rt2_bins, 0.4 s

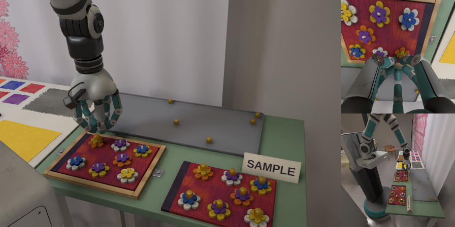R 425 187 67, 0 0 -100, 47 88 0, 20, tips 0 -18 147, 17 -6 146, 10 14 146, -11 15 147, -16 -5 145. Base. Camera 65 -366 491, 63 56 -53, 65 -76 -3

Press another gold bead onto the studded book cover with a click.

0 189 100 143 128 128 128 215 128 128 128 128 128 128 128 129 128 128 128 128 126 128 129 128 128 128
